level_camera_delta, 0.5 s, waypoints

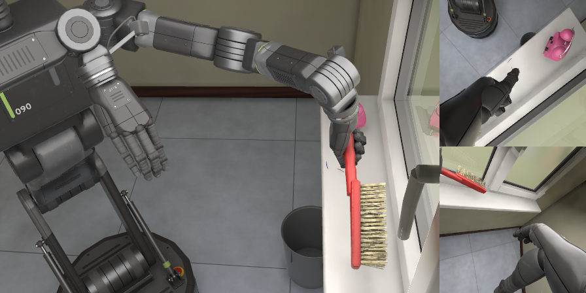R -196 598 608, 0 100 0, 61 0 -79, 96, tips 15 -12 123, 21 106 124, 4 106 125, -13 107 122, -28 104 102. L 243 731 711, 81 58 -2, 56 -80 -20, 0, tips 64 -95 80, 22 -48 71, 5 -43 68, -12 -46 72, -30 -57 81. Camera 867, -7 70 71, 99 10 0

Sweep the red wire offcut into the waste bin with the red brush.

R500500500500500500500 L443527512486474515500t500500500i500500497m500499496r500500497l500501499
